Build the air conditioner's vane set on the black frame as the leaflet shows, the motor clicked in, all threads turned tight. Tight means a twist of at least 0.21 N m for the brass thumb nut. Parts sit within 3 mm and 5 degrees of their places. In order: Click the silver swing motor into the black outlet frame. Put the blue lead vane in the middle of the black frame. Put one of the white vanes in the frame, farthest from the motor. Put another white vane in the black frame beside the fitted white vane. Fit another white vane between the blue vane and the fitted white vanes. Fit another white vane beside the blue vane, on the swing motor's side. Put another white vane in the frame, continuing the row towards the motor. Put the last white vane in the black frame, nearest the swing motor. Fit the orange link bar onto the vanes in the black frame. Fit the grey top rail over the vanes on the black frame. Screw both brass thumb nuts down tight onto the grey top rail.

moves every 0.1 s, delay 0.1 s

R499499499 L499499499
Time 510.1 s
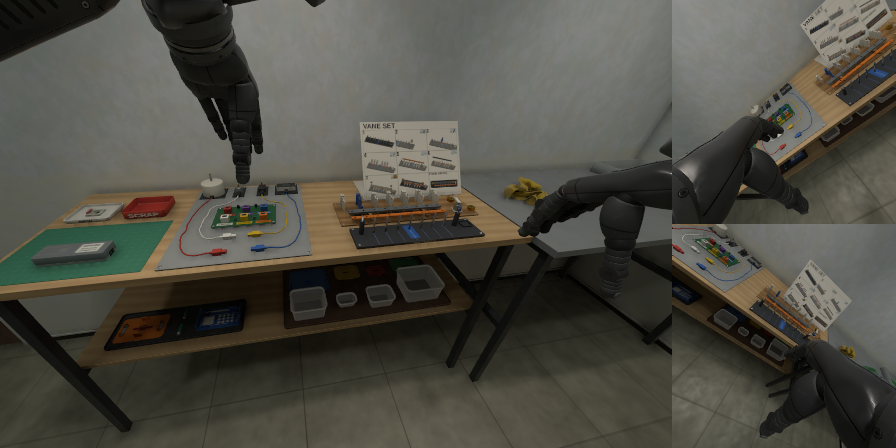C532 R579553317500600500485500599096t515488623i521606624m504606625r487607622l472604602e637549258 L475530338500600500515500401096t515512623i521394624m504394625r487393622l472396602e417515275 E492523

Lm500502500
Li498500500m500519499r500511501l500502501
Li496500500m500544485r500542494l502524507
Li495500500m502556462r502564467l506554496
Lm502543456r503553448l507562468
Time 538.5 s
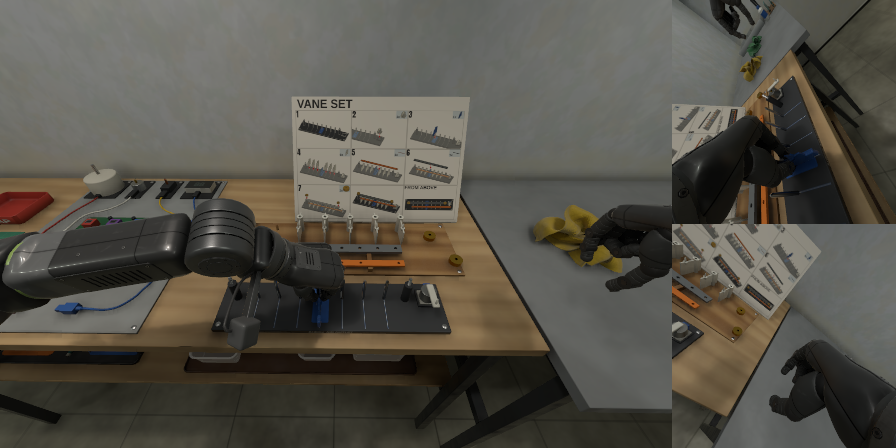C541 R599576310501600500501500600022t515521624i515572625m506543574r490540566l479539559e642557227 L497602315499598522402503482000t515465625i517450625m507455563r490457556l478458551e397562289 E500532

L499499499t500502500i499496501
Lt501504500i499491502m500500502r500501501l500501501
Lt501507499i498484500m500501506r500500503l500500503
L499491499t500505500i498487500r500501504l501502505
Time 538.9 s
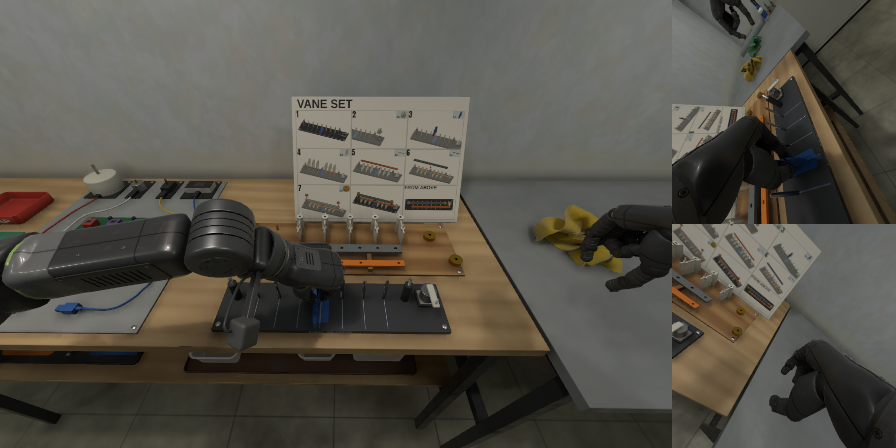C541 R599576310501600500501500600022t515521624i515572625m506543574r490540566l479539559e642557227 L497602315499598522402503482004t515470625i516445627m507456565r490458557l478459552e397562289 E500532

L499482500t500501500i499493499m500500506r500503505l500501503
L496473504t500497500i500499500r500502506l501502505
L490470508500501500500t500495500m499499503
L480478519501501499500m499500502r500499503l501501503
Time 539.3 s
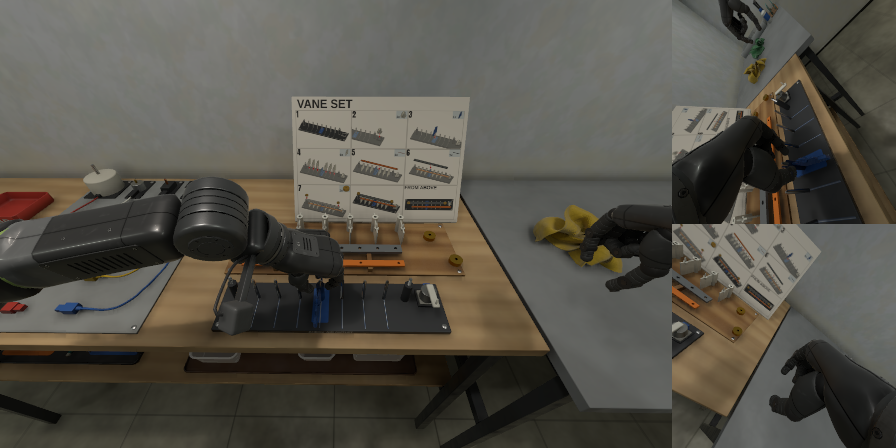C541 R599576310501600500501500600022t515521624i515572625m506543574r490540566l479539559e641557227 L496592317499598522401503483008t515470624i516438626m507456571r490460564l478461558e397557288 E500532

L471491530501501499500m500500502r500500502l500500502
L466499536501501499500
L465500537501502499500m500500502
L466500536501502499500e491503491
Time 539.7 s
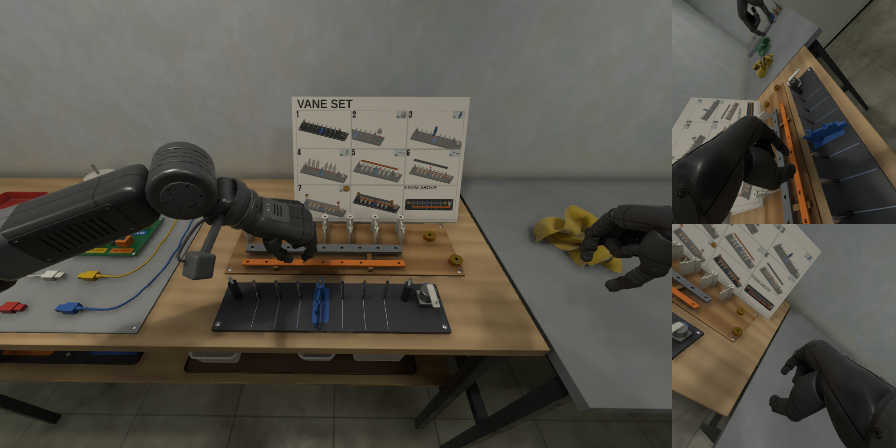C541 R599576310501600500501500600022t515521624i515572625m506543574r490540566l479539559e642557227 L483590332501597523401505485005t515468625i516439626m506456573r490460566l478461560e391559283 E500532

L467500536m500501501l501500500e494502494
R499499499 L466500536501501499500e497503497
L465501536501502499500
L465500537502502499500
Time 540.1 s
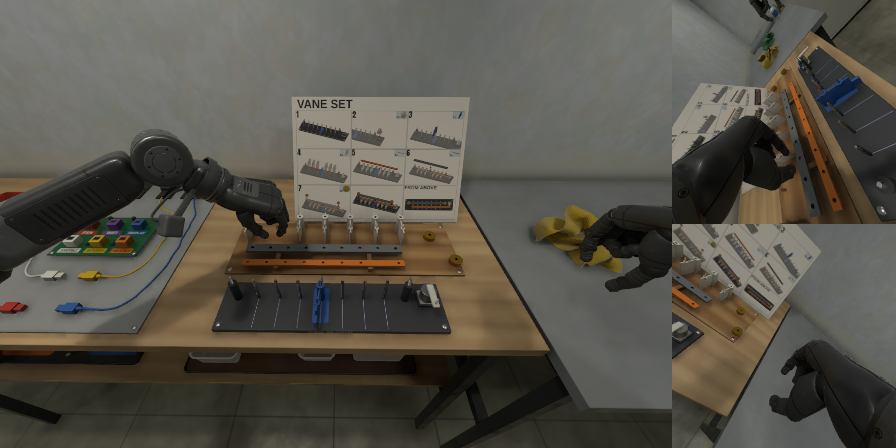C541 R599576310501600500501500600022t515521624i515572625m506543574r490540566l479539559e642557227 L468590348503597524401507488005t515468625i516439626m506457574r490460566l479461560e390560282 E500532

L466500536
L470501532502501500500
L474503527502501499500
L483506518501501500500
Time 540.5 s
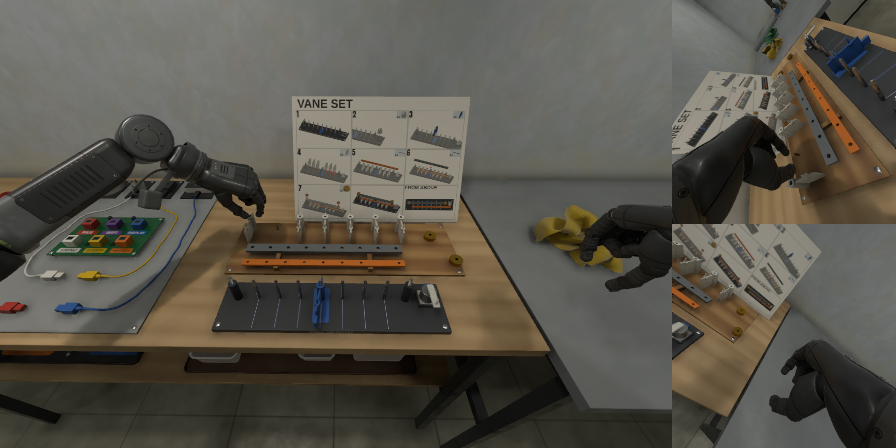C541 R599576310501600500501500600022t515521624i515572625m506543574r490540566l479539559e642557226 L455591362505596526401508490005t515468625i516439626m506457574r490460566l479461560e392562284 E500532

L491510509
L497508503
L499503500
hold
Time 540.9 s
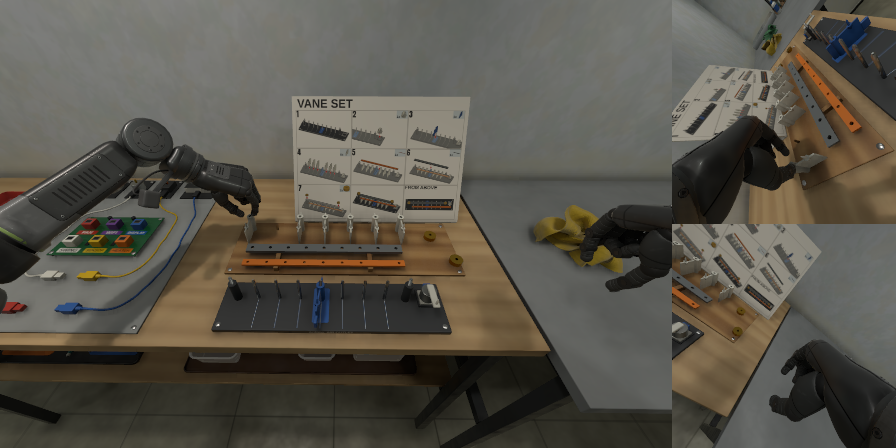C541 R599576310501600500501500600022t515521624i515572625m506543574r490540566l479539559e642557226 L453595365505596526401508490005t515468625i516439626m506457574r490460566l479461560e394563285 E500532

hold
L499499499
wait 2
L499508497500500499500
L498517496500501499500t500497500i500504500e496506495
L498519497t500495500i501506500
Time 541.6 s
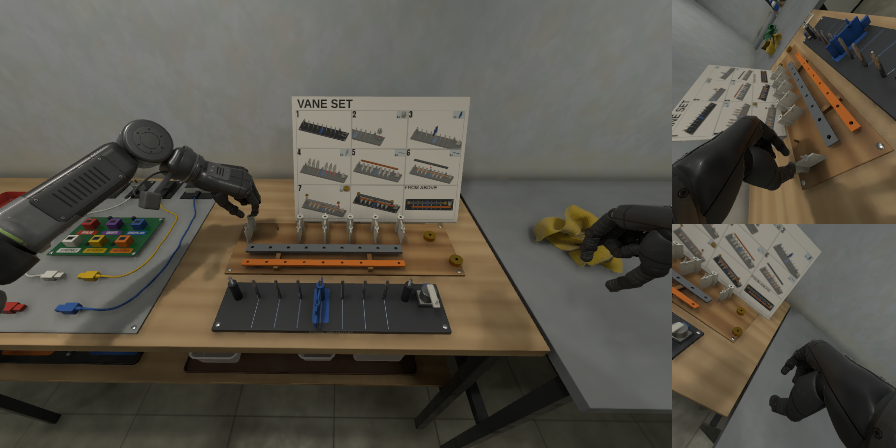C541 R599576310501600500501500600022t515521624i515572625m506543574r490540566l479539559e642557226 L453597364505596526401508490005t515468625i516439626m506457574r490460566l479461560e393565284 E500532

L499516498t500495500i501506500
L500510498t500495500i501507500
L500503499t500495500i501506500
Lt500495500i500505499
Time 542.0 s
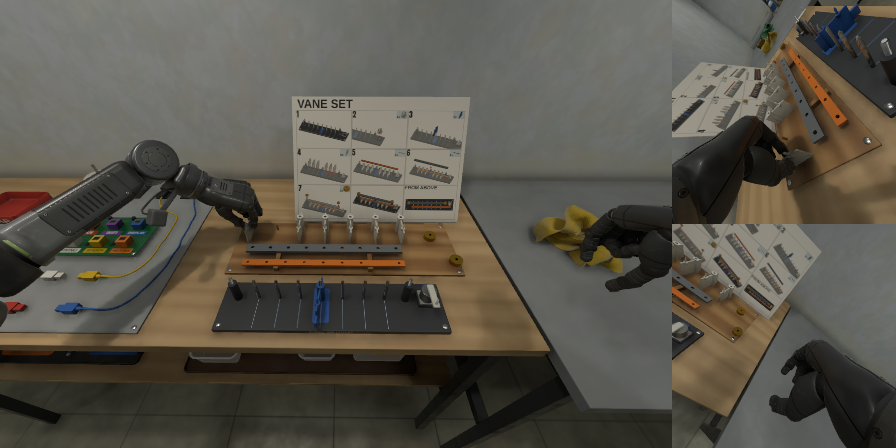C541 R599576310501600500501500600022t515521624i515572625m506543574r490540566l479539559e642557226 L453603364506596526401508491000t515462625i517446626m506457574r490460566l479461560e392567284 E500532

Lt500497498
Lt501492497i501508497m500500498r500500498l500500498
Lt501487495i502511496m500500497r500500497
L499498499m500500497l501500497
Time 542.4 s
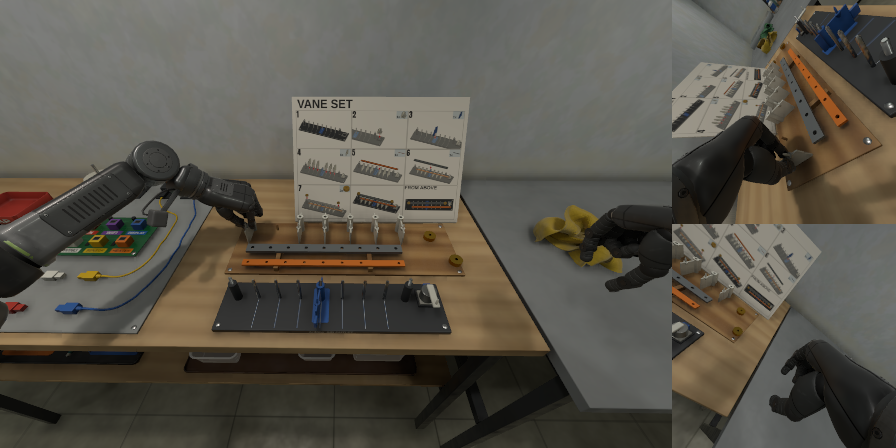C541 R599576310501600500501500600022t515521624i515572625m506543574r490540566l479539559e642557226 L453603364506596526401508491000t515462625i517449625m506457573r490460565l479461559e392567284 E500532

L499490499i501508496m500500497r500500497
L499480499i501507497m500500497r500500497l501499497
L500469499t502487495m500500497
L501462495m500500497r500500497l500500498
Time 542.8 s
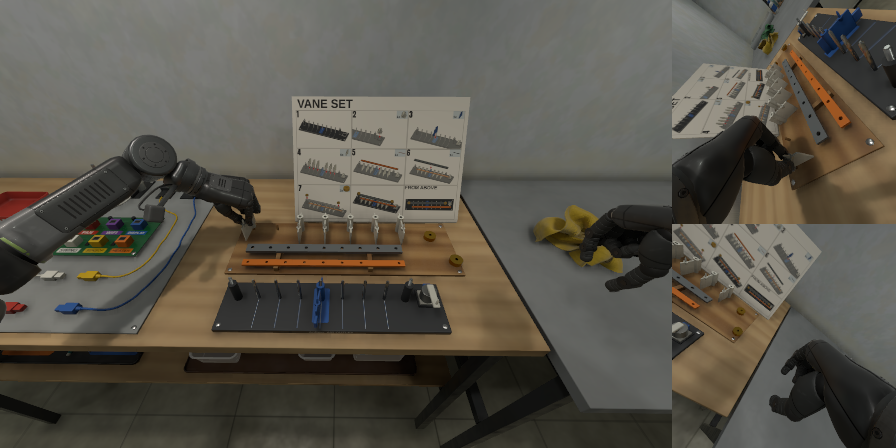C541 R599576310501600500501500600022t515521624i515572625m506543574r490540566l479539559e642557226 L452598364506596526401508491000t515463625i517450625m507457569r490460561l479460555e393564284 E500532

L505466482m500500497l500500498e492485494
L509475468m500500497r500499497l500500498e484488485
L511487459
L512495454m500499498r500499498l500499498
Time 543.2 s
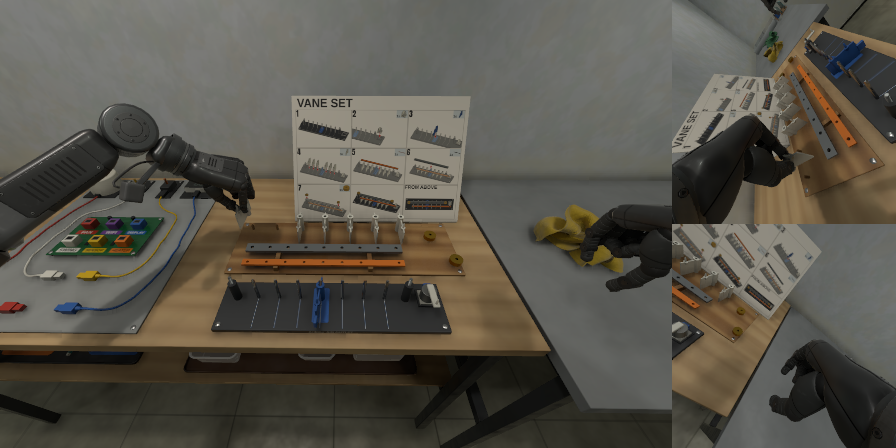C541 R599575310501600500501500600022t515521624i515572625m506543574r490540566l479539559e642557226 L455585355505596527401508491000t515463624i517450625m507457565r490460558l479460553e387559279 E500532

L513500452
L513499453
L513499452m500499498r500499499l500499499e485496479
L513499453e487495481
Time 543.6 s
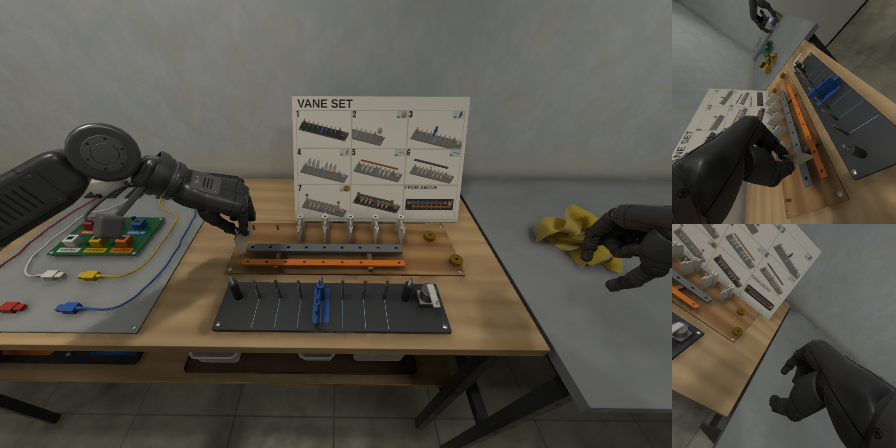C541 R599576310501600500501500600022t515521624i515572625m506543574r490540566l479539559e642557227 L461585334505596527401508491000t515463624i517450625m507456564r490459557l478459551e380559269 E500532

L512499458e490497484
L510500465i501506497r499498499e492499487
L507502475e494501491
L504505484e496501494
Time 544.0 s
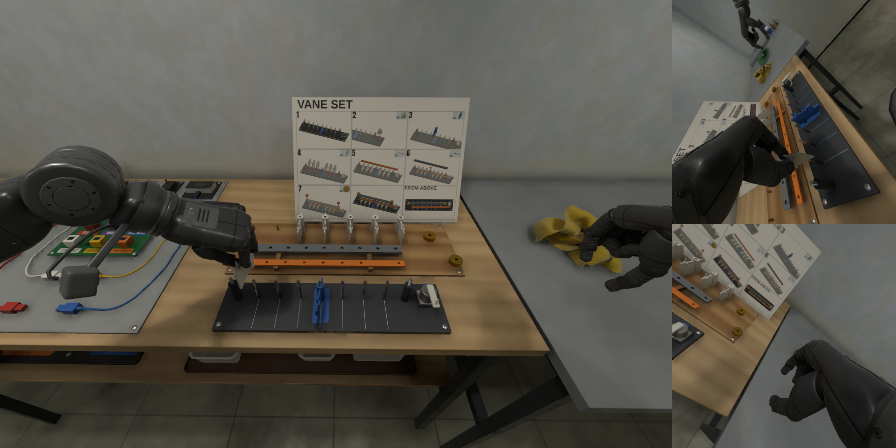C541 R599576310501600500501500600022t515521624i515572625m506543574r490540566l479539559e642558227 L466586318506596527401508491000t515463624i517450625m507455562r490457556l478458551e376558264 E500532

L502503493
L500500498500500499500
hold
Lt503486495
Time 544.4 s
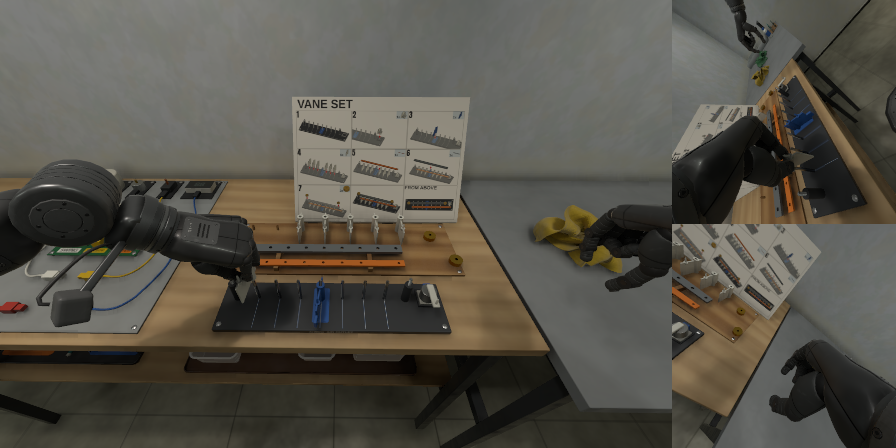C541 R599576310501600500501500600022t515521624i515572625m506543574r490540566l479539559e642557227 L467587315506596526401509491000t515463624i517450625m507455562r490457556l478458551e376558263 E500532

hold
hold
hold
L500499500500499501500
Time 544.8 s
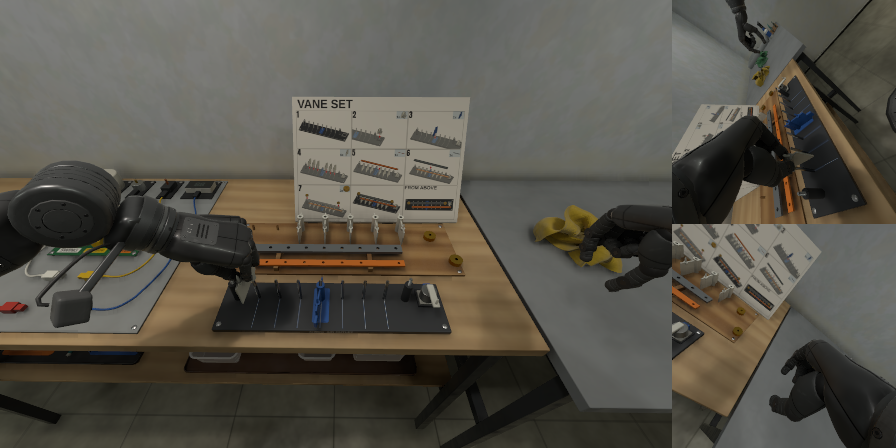C541 R599576310501600500501500600022t515521624i515572625m506543574r490540566l479539559e642557227 L467587315506596526401509491000t515463624i517450625m507455562r490457556l478458551e376558263 E500532

L501500500499497501500
L501500501499496502500
L501500501499496502500
L501501500500497501500
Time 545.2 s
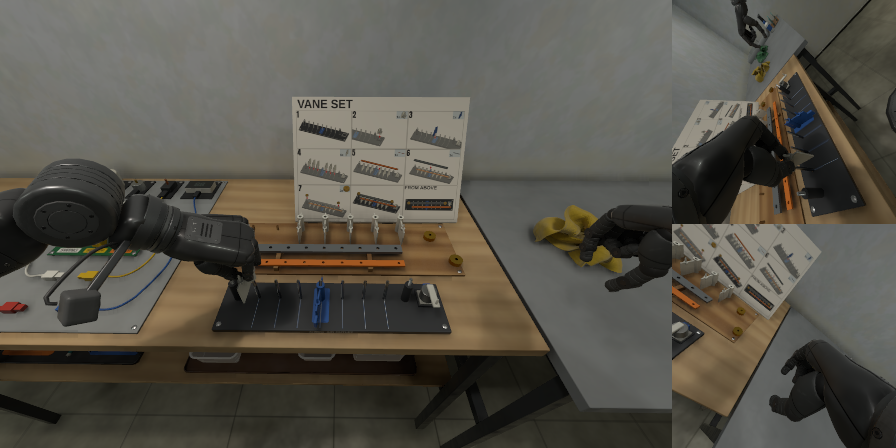C541 R599576310501600500501500600022t515521624i515572625m506543574r490540566l479539559e642557227 L468587316503597525401506486000t515463624i517450625m507455562r490457556l478458551e377558265 E500532

L500504499
L499505499
L499505499
L499505499
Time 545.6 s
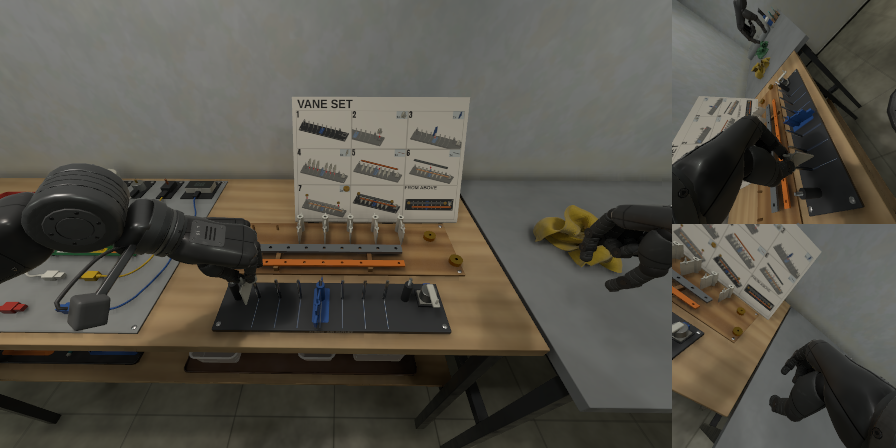C541 R599576310501600500501500600022t515521624i515572625m506543574r490540566l479539559e642557227 L468589315502597525401506485000t515463624i517450625m507455562r490457556l478458551e377559264 E500532

hold
hold
hold
L499506500
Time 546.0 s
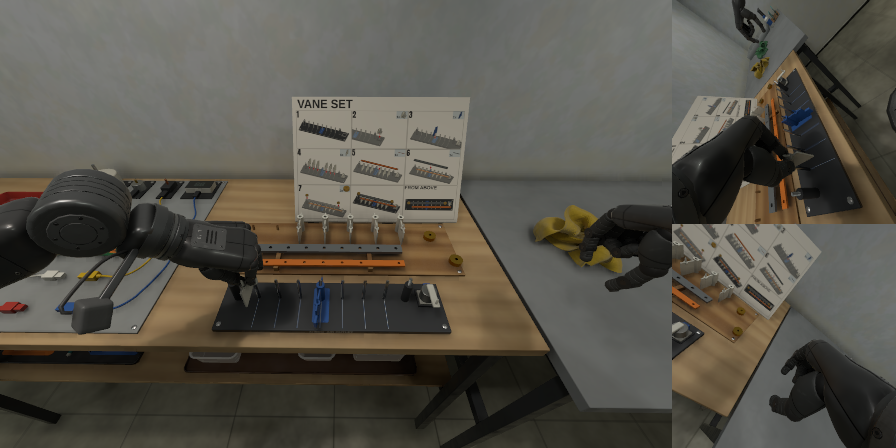C541 R599576310501600500501500600022t515521624i515572625m506543574r490540566l479539559e642557227 L468590315502597525401506485000t515463624i517450625m507455562r490457556l478458551e376559264 E500532

L499514500500500501500
L500521499500501501500
L500522499
L499519499
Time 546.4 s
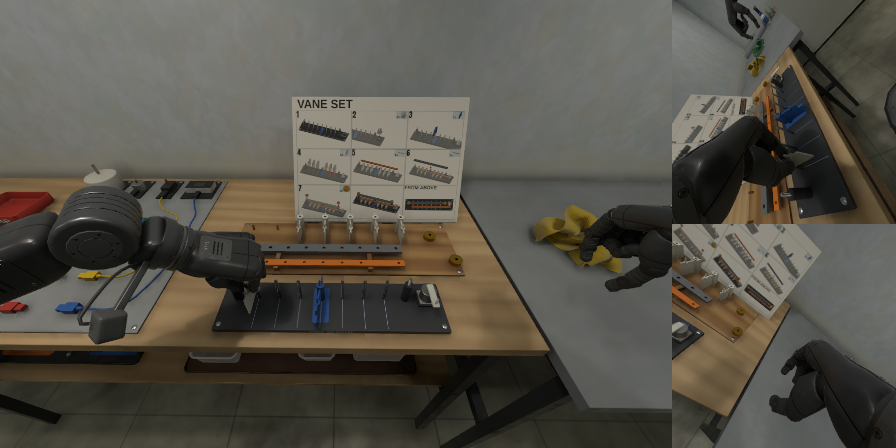C541 R599576310501600500501500600022t515521624i515572625m506543574r490540566l479539559e642557227 L468597315501597525401505485000t515463624i517450625m507455562r490457556l478458551e376561264 E500532

L499513499t502489497i500504499
L499507499t501496499i500501500
L500503500t500501500i500499500
Lt500502500
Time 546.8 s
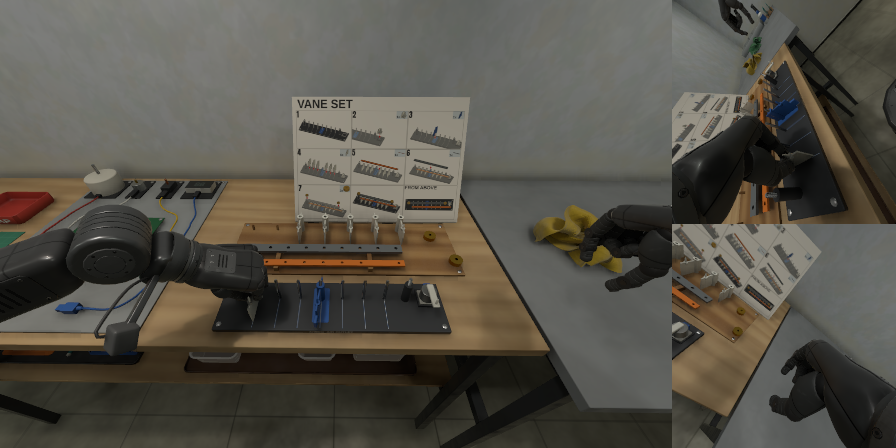C541 R599576310501600500501500600022t515521624i515572625m506543574r490540566l479539559e642557227 L467602315501597525401505485000t515463625i517449626m507455562r490457556l478458551e376563263 E500532

Lt500502500i500499500
L499499499t500502500i499497501
Lt501504499i499491501m500501502r500501501l500501501
L499498499t501507499i498484500m500501506r500501502
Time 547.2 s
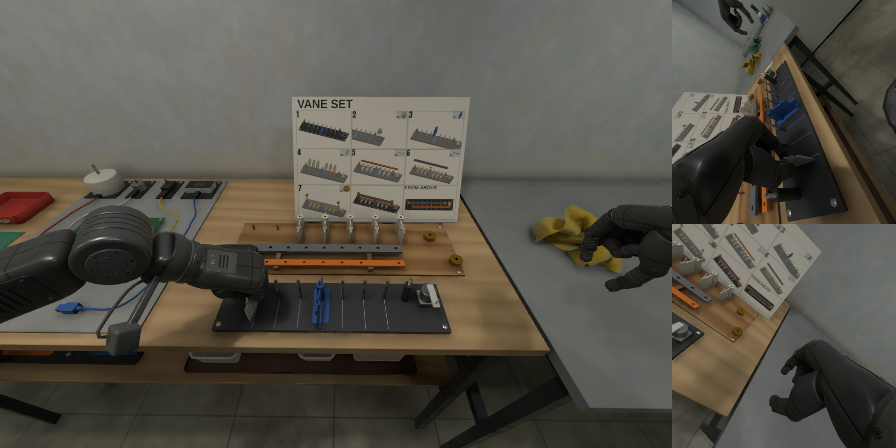C541 R599576310501600500501500600022t515521624i515572625m506543574r490540566l479539559e642557227 L467602315501597525401505485001t515467625i517448626m507455562r490457556l478458551e376563263 E500532

L500489499t500505500i498488500m500500507r500502506l501502505
L500479501t500501500i499494499m500500506r500501504l501501504
L502472508500501500500t500497500m500500504r500502507l501502504
L505470518t500496500i500501500r500501505l501501505e510488518
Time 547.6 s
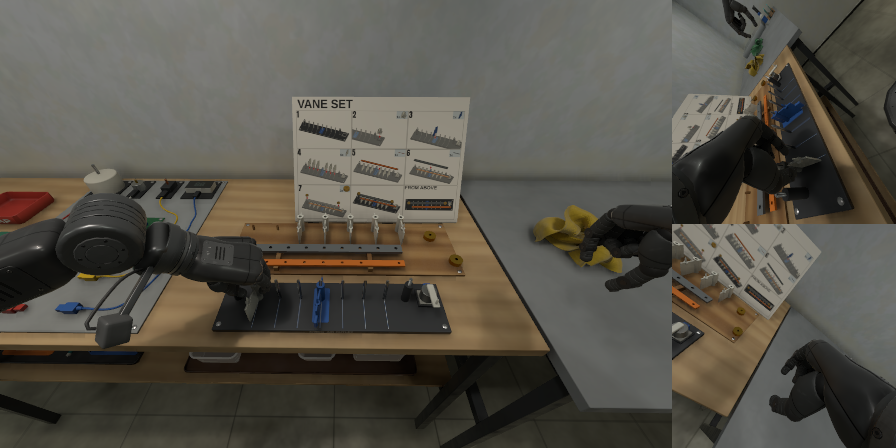C541 R599576310501600500501500600022t515521624i515572625m506543574r490540566l479539559e642557227 L468595317502597525401505486009t515471624i515438626m507456570r490459561l478460555e377561265 E500532

L510480533500501500500t500497500m500500502e517492527
L514492545501501499500m500500502r500500502e524499533
L516500550501502499500e527503534
L515501551m500500502e529503533
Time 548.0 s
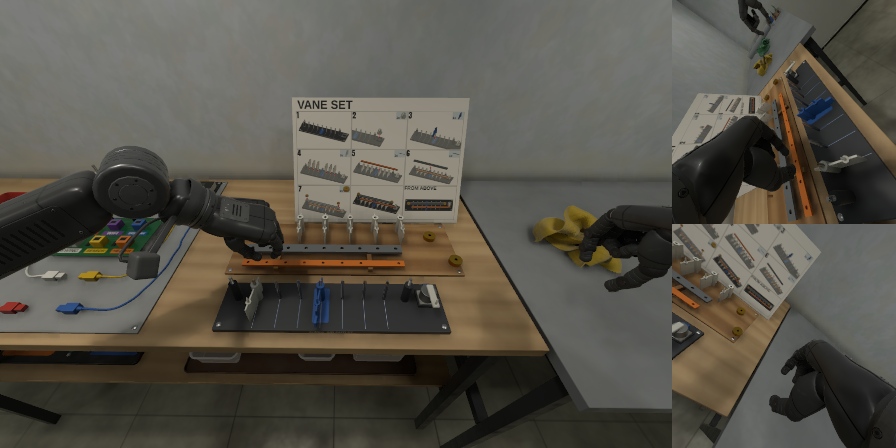C541 R599576310501600500501500600022t515521624i515572625m506543574r490540566l479539559e642557227 L473590332503597526401506487006t515468624i515438626m507456572r490460566l479461559e383560275 E500532

L515500552501501499500e532502532
L515500551501502499500e534502530
L514501546501502499500m500501501e533502526
L512503540
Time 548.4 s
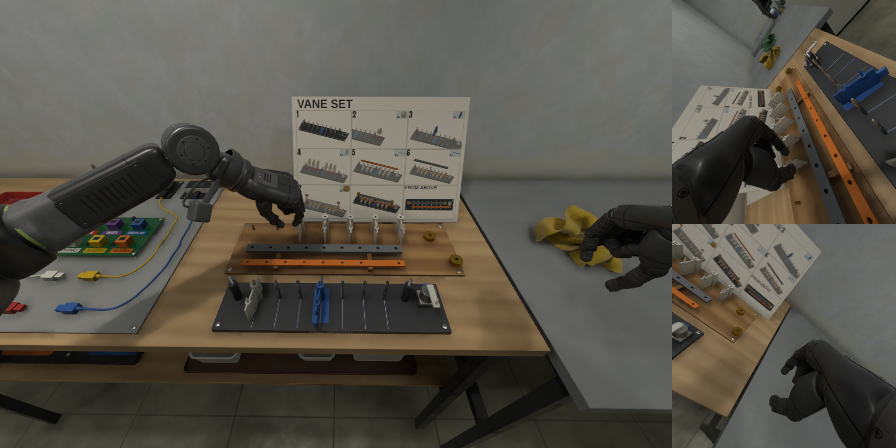C541 R599576310501600500501500600022t515521624i515572625m506543574r490540566l479539559e642557226 L480591356505597525401507491006t515468624i515438626m507456574r490460566l479461559e400560291 E500532

L507508528
L503512514
L500509504
L498503500501500500500
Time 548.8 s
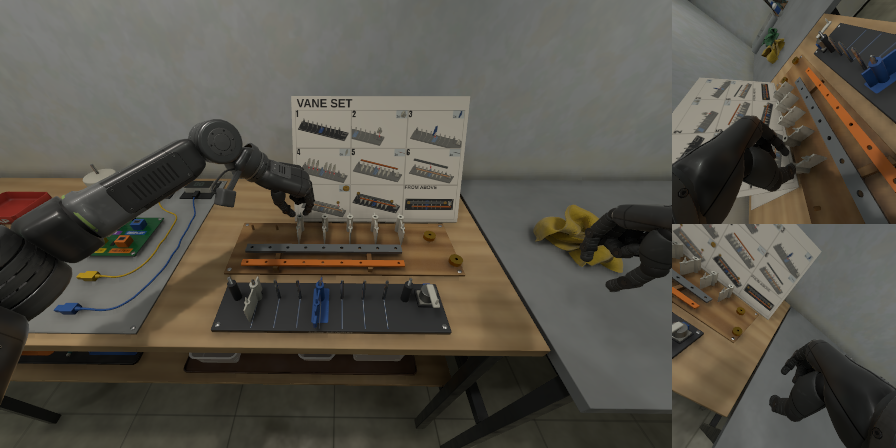C541 R599576310501600500501500600022t515521624i515572625m506543574r490540566l479539559e641557226 L483594364505597526401507491005t515468624i515438626m507457575r490460566l479461559e407562295 E500532

hold
L499499499
hold
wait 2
L499508497
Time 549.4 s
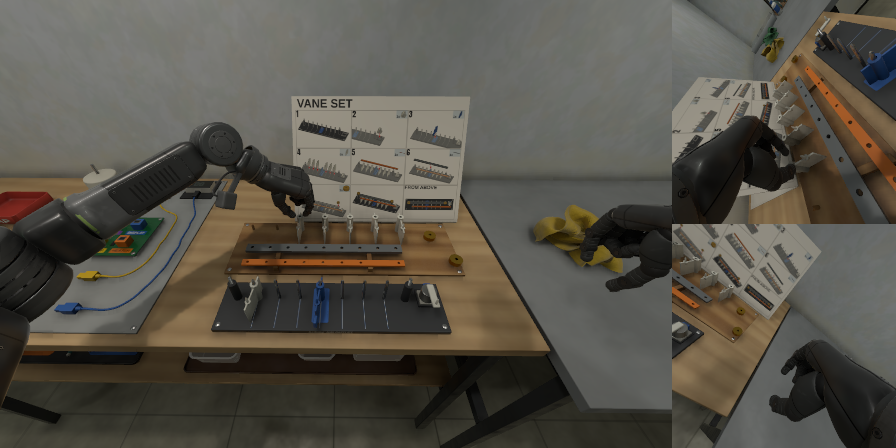C541 R599576310501600500501500600022t515521624i515572625m506543574r490540566l479539559e642557226 L483595364505596526401507491005t515468624i515438626m507457575r490460566l479461559e407563295 E500532

L500516496500500499500t500498500i501504500
L499518497t500496500i501506500
L499515499t500496500i501506500
L499509499t500496500i501506500
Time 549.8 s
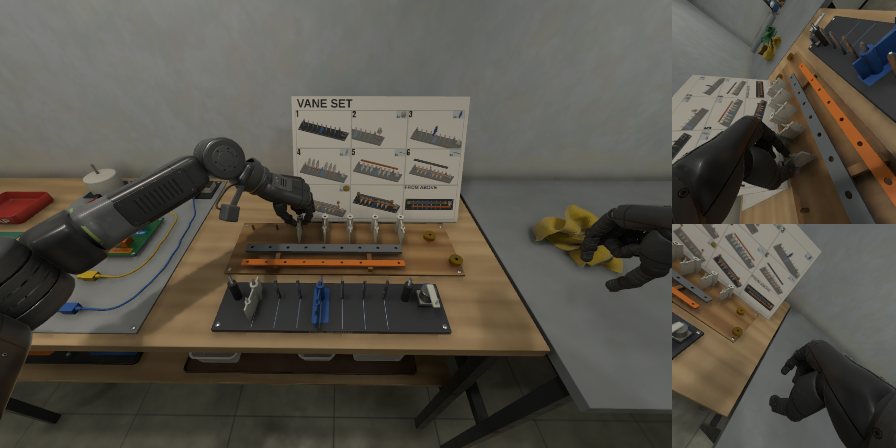C541 R599576310501600500501500600022t515521624i515572625m506543574r490540566l479539559e642557226 L483602364505596526401508491000t515465624i516443626m507457575r490460566l479461559e406567294 E500532

L500503499t500496500i501506499
Lt499496500
Lt500498500i500502500
L499499499t500496499i500504499m500500499
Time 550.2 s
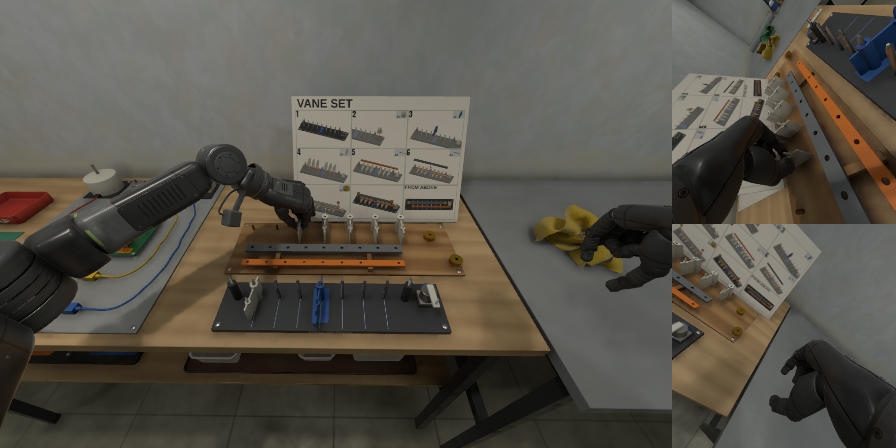C541 R599576310501600500501500600022t515521624i515572625m506543574r490540566l479539559e642557226 L483603364505596526401508491000t515463625i517447626m507457575r490460566l479461559e406567294 E500532

Lt501492497i501509497m500500497r500500498l500499498
L499498499t501489496i502513495r500500497l501500497
L499489499i502512495m500500497
L499477499t501488496m500500497r500500497l501500497e499487501
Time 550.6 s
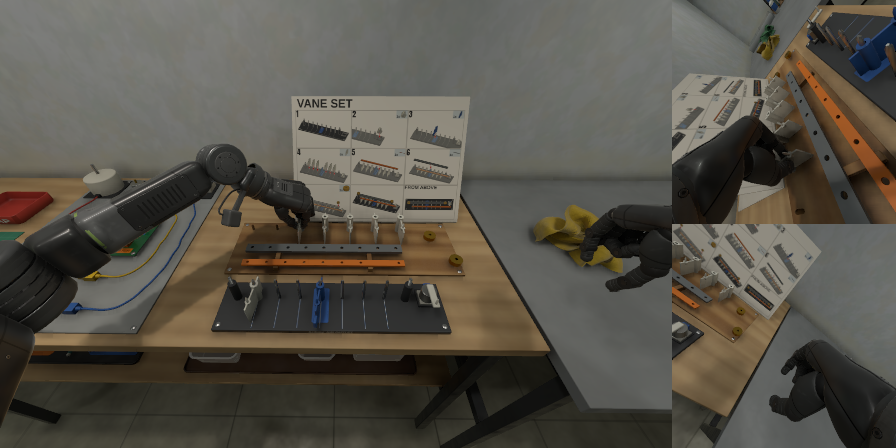C541 R599576310501600500501500600022t515521624i515572625m506543574r490540566l479539559e642557226 L483602364505596526401508491000t515462624i517449625m507457572r490460563l479461557e406567294 E500532

L499464497m500500497r500500497e499480501
L498457491m500500497l500500498
L496466474m500500497r500500497l500500498
L494482456
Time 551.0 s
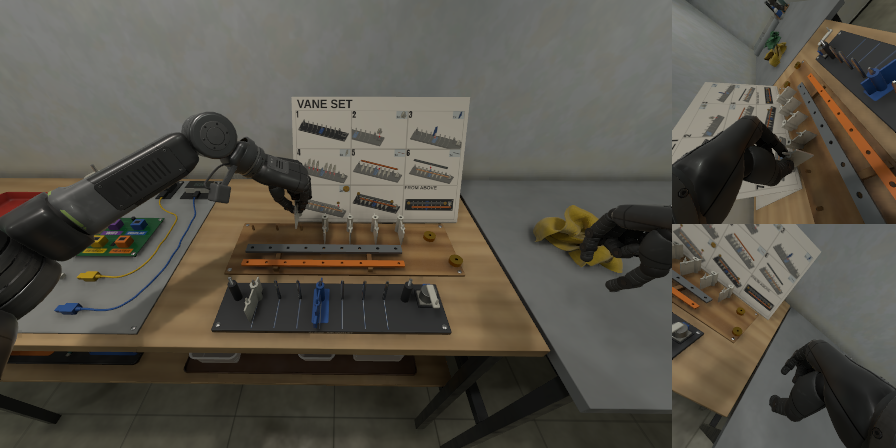C541 R599576310501600500501500600022t515521624i515572625m506543574r490540566l479539559e641557226 L482587359505596526401508491000t515461624i517449625m507457568r490460560l479461554e403559293 E500532

L493492447m500500497r500499497l500499498
L493497445e469497475
L493500445m500500497r500499498l500499498e471496474
L493499445
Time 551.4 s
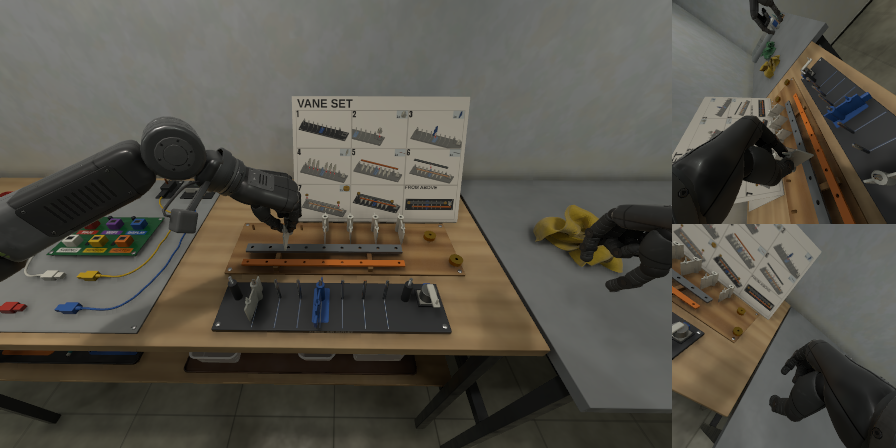C541 R599575310501600500501500600022t515521624i515572625m506543574r490540566l479539559e642557226 L480585339505596527401508491000t515461624i517449625m507457565r490459558l479460552e393558285 E500532

L494499450
L494501456m500499499r500499499l500499499
L496503468
L497504479
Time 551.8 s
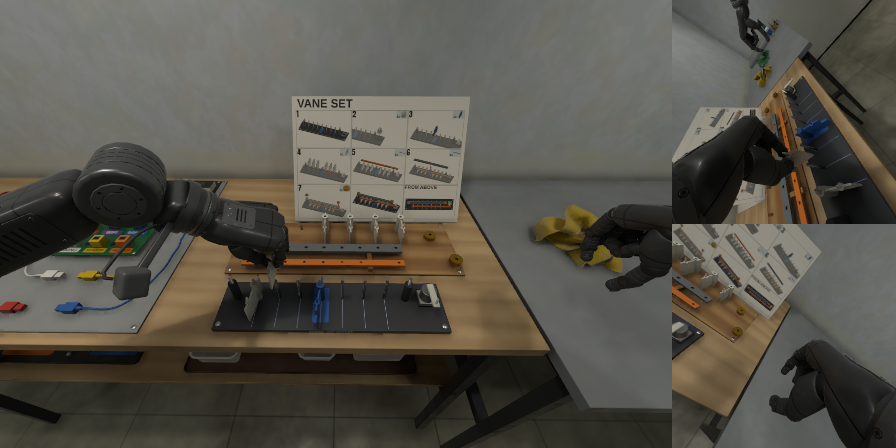C541 R599575310501600500501500600022t515521624i515572625m506543574r490540566l479539559e642557227 L478585319505596527401508491000t515461624i517449625m507456563r490459556l478459551e383558275 E500532

L498503490i502511496m500499500r499498499l500499500
hold
hold
hold
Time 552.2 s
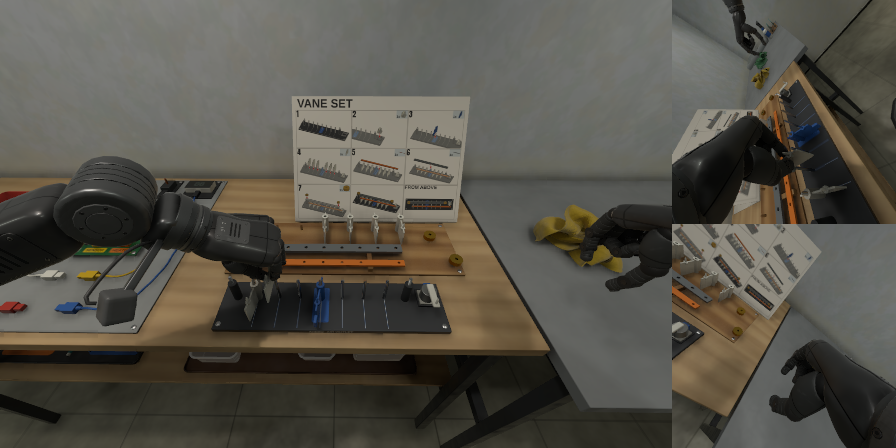C541 R599575310501600500501500600022t515521624i515572625m506543574r490540566l479539559e642557227 L477586315505596526401508491000t515461624i517448626m507455563r490457556l478458551e381558272 E500532

hold
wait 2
L499500499500500499500
L499501499500499497500
L498503500501499496500
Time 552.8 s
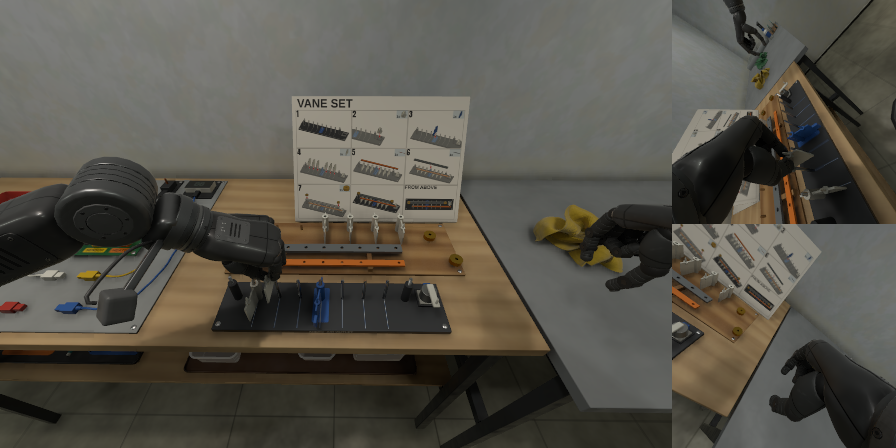C541 R599575310501600500501500600022t515521624i515572625m506543574r490540566l479539559e642557227 L477587315507596526401510490000t515461624i517448626m507455563r490457556l478458551e381559271 E500532

L498504500
L499504499
L500505499
L500505499
